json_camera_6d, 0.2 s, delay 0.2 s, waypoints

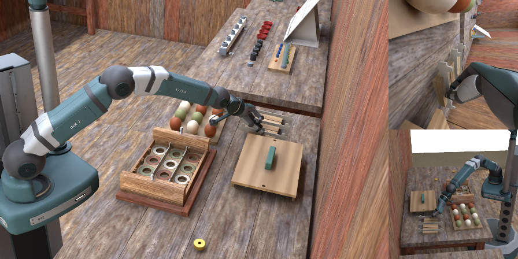R 242 1 1558, 64 74 18, 35 -49 80, 0, tips 15 38 124, 16 54 126, 6 44 74. Base. Camera 858, 6 -84 -54
{"arm": {"position": [0.242, 0.001, 1.558], "rotation": [-0.682, 0.454, 0.573, 0.346, -0.490, 0.800], "gripper": 0.000, "thumb": [0.015, 0.038, 0.124], "index": [0.016, 0.054, 0.126], "middle": [0.006, 0.044, 0.074]}, "base": [0.000, 0.000, 0.000]}

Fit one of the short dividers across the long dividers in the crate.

{"arm": {"position": [0.244, -0.012, 1.550], "rotation": [-0.680, 0.461, 0.570, 0.343, -0.487, 0.803], "gripper": 0.000, "thumb": [0.016, 0.048, 0.121], "index": [0.018, 0.043, 0.122], "middle": [0.006, 0.044, 0.071]}, "base": [0.000, 0.000, 0.001]}
